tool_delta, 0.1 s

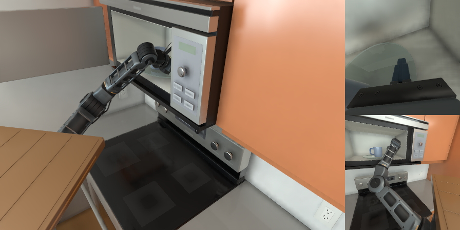R 57 381 1009, 67 48 56, 57 14 -81, 0. Camera 944, 1 53 85, 100 -2 0

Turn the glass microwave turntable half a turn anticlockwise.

R502499511499500501500
